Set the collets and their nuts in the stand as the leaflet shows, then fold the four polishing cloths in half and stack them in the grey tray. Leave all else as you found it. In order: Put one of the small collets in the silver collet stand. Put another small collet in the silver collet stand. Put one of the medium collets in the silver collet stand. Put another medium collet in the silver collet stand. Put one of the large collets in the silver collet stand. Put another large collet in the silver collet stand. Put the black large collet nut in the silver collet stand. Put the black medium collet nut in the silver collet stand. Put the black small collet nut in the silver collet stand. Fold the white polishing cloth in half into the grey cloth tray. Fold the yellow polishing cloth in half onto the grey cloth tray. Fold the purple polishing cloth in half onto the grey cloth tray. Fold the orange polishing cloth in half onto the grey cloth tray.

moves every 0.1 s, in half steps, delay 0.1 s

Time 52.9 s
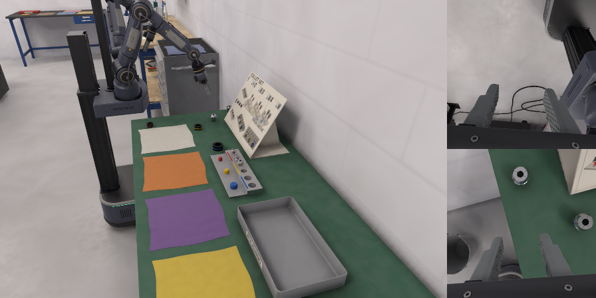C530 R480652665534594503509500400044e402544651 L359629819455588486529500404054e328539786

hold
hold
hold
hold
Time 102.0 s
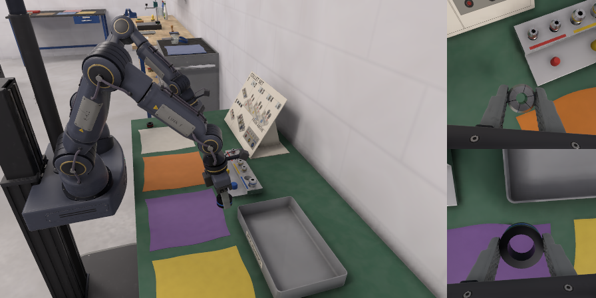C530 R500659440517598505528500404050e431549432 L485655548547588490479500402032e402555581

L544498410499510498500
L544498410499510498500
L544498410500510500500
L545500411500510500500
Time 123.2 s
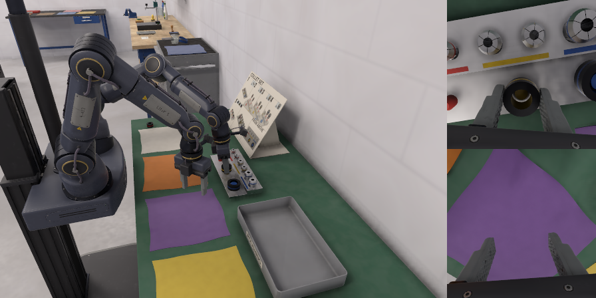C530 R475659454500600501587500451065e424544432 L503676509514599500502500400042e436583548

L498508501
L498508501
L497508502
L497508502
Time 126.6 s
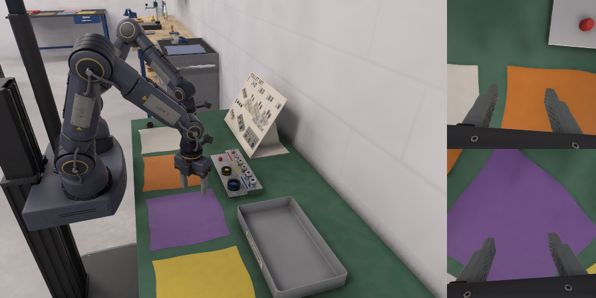C530 R475659454500600501587500451065e424545432 L464665552511599503529500404057e404554576

L428496580500486500500
L429500579500486500500
L428502577499486503500
L427504578499486503500
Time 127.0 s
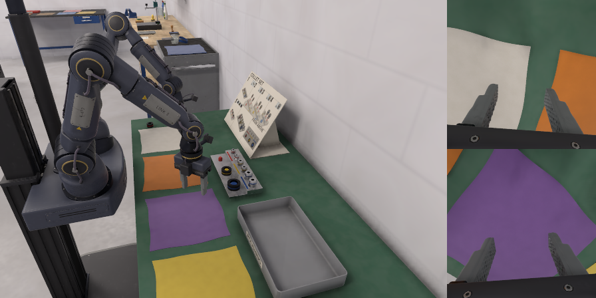C530 R475659454500600501587500451065e424545432 L449665569510599504539499408057e391550582

L428506577500486500500
L428506580501486502500
L428506577501486502500
L428506580500484500500
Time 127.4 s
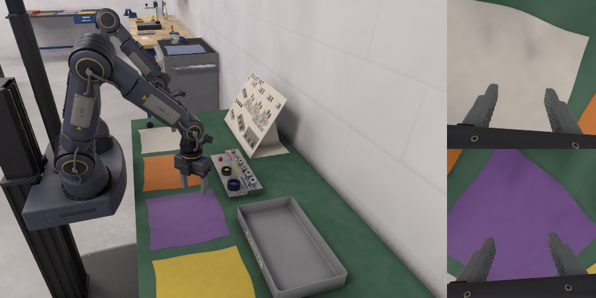C530 R475659454500600501587500451065e424545432 L434666585509599505548500412057e379547586

L427508578500486500500
L427506578499486503500
L427506578499486503500
L429506579500486500500
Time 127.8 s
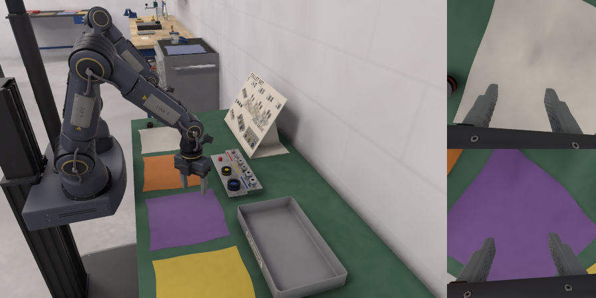C530 R475659454500600501587500451065e424545432 L421668600508600505556499417057e372546587

L428508577500486500500
L436506567501488502500
L443504560501488502500
L458502546
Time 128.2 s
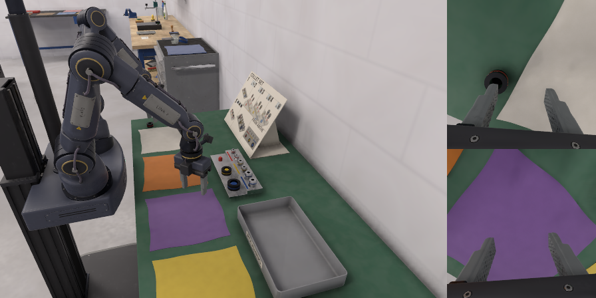C530 R475659454500600500587500451065e424545432 L407670615507600505563499423057e365546589

L470502531500494500500
L484500515
L493498504
hold
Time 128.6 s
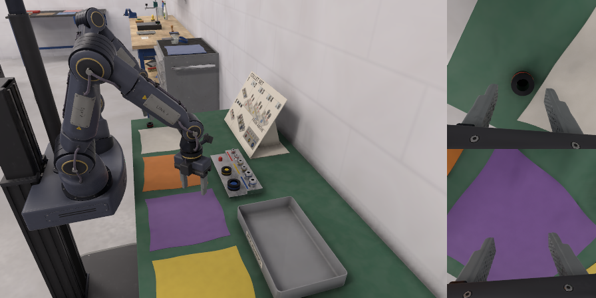C530 R475659454500600500587500451065e424545432 L402670621507600505566499425057e363547590

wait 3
L501500497
L500500496
hold
L499498498
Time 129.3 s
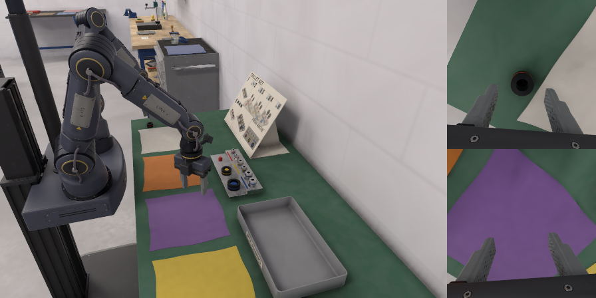C530 R475659454500600500587500451065e424545432 L402670621507600505566499425057e363547590

hold
hold
L499508498
L499516498
L499528498
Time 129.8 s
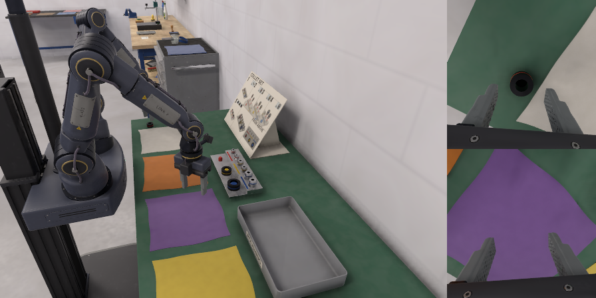C530 R475659454501600500587500451065e424545432 L402671621507600505566499425057e364547590

L500534500
L500534500503500501500
L500530500e517518522
L499524498
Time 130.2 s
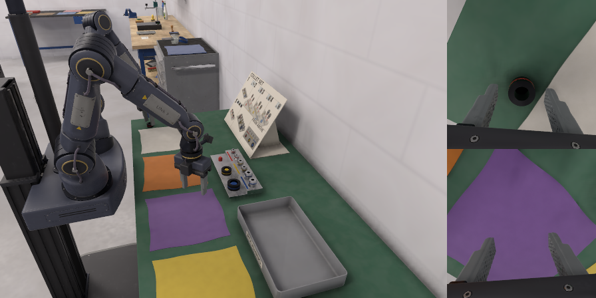C530 R475659454501600500587500451065e424545432 L402679621506600506566500425057e369551596

L500516500500500500500
L500506500
hold
hold
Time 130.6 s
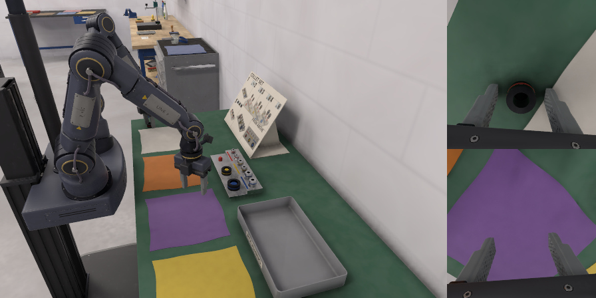C530 R475659454500600500587500451065e424545432 L402681621506600506566500425057e370553598

L499498498500500500460
L499498498500500500460
L499500498500500500460
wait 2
L497498499500500500460
hold
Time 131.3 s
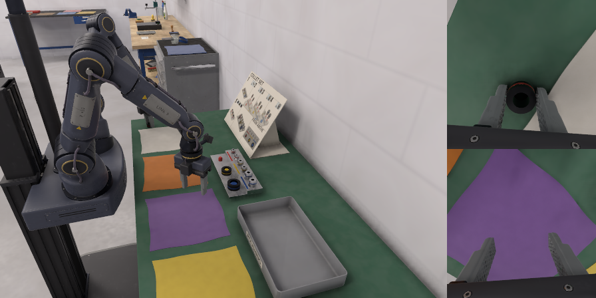C530 R475659454500600500587500451065e424545432 L402681621506600506566500425033e370553598

hold
L499498498
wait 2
L501478497
L502456496
L512438490500502500500
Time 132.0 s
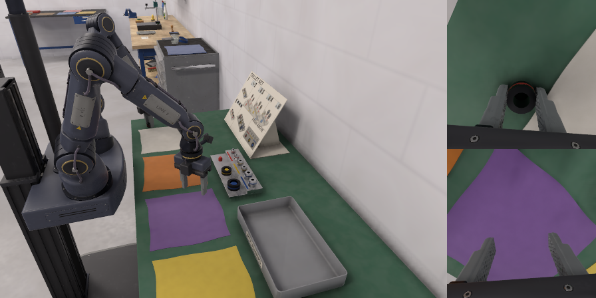C530 R475659454500600500587500451065e424545432 L403679621506600506566500425033e367550595

L522436479500506500500
L543450463500510500500
L560474449500514500500
L571490440500516500500
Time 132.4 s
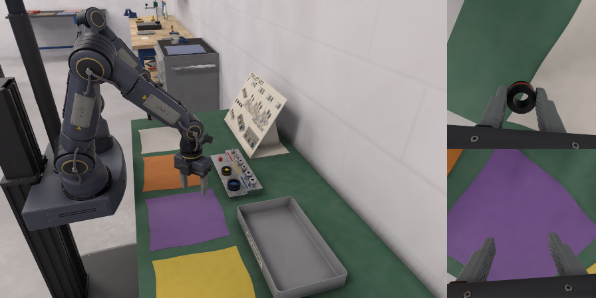C530 R475659454501600500587500451065e424545432 L409668615506600506562501422033e366546589

L573494436499516498500
L575494435499518498500
L577494434499518498500
L575496435500516500500
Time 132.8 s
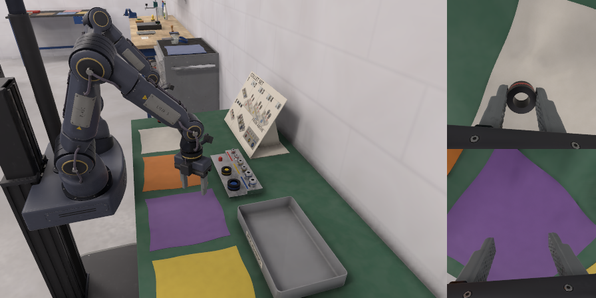C530 R475659454501600500587500451065e424545432 L423667604507600505553500415033e371547589

L575498435500518500500
L575496435499518498500
L577496434499518498500
L575496435500518500500
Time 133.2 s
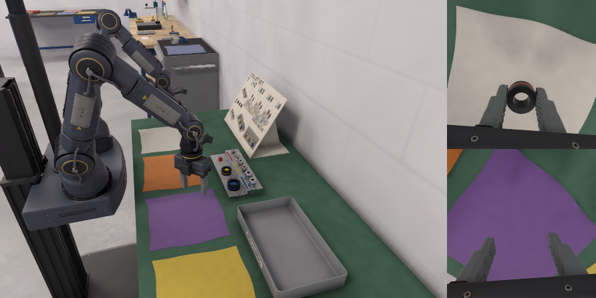C530 R475659454501600500587500451065e424545432 L441666589508600504541500409033e385550588

L575496435500518500500
L573496436499516498500
L575494435501516497500e556524488
L575494435501518497500
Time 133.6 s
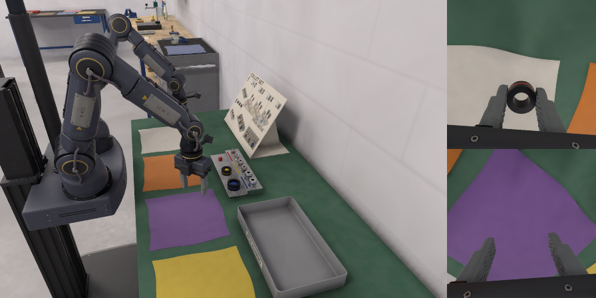C530 R475659454501600500587500451065e424545432 L457666575508600502529500404033e398554585

L575496435500518500500
L573496436500516500500
L572498437499516498500
L574500434499514498500
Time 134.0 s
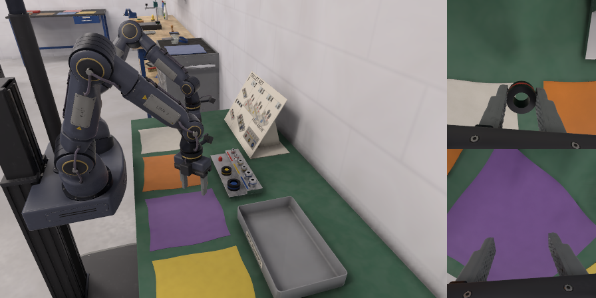C530 R475659454501600500587500451065e424545432 L474665562509600502517500401033e410561580

L570504436500510500500
L564508440
L553510449
L538508463501500497500
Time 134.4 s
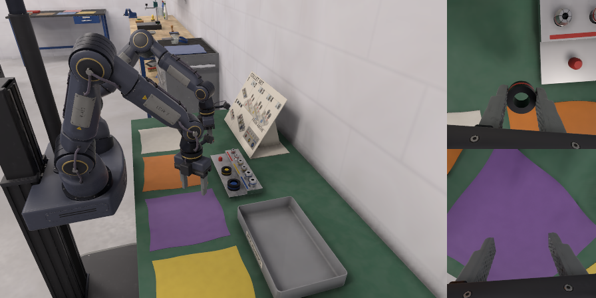C530 R475659454501600500587500451065e424544432 L488667549508600501511500401033e422568572

L528504473
L513500487
hold
hold
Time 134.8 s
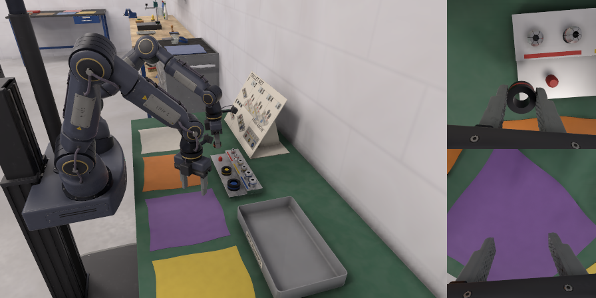C530 R475659454500600501587500451065e424544432 L494668544509600501511500401033e424571569

hold
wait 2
L497498502
hold
hold
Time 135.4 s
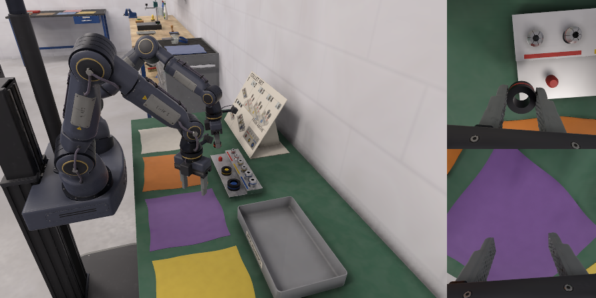C530 R475659454500600501587500451065e424544432 L493668544509600501511500401033e424571569

hold
L500500496
L501502490
L504506483
L505506478
